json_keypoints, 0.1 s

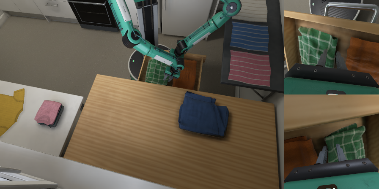R 519 6 743, -4 -38 -92, -45 -82 36, 28. L 357 90 742, -16 -33 -93, 41 83 -36, 28. Base. Camera 1205 -225 1984, -44 1 -90, 22 97 -9
{"right": {"points": [524.5, 51.2, 854.3, 530.0, 25.5, 734.7, 508.4, -14.1, 752.0]}, "left": {"points": [375.9, 129.0, 853.7, 366.5, 110.0, 733.1, 346.5, 69.9, 750.6]}, "base": [0.0, 0.0, 0.000]}

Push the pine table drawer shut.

{"right": {"points": [526.6, 57.1, 871.5, 532.8, 32.0, 751.9, 511.0, -7.7, 768.9]}, "left": {"points": [378.1, 134.8, 872.1, 369.3, 116.4, 751.4, 349.3, 76.2, 768.6]}, "base": [0.0, -0.1, 0.000]}
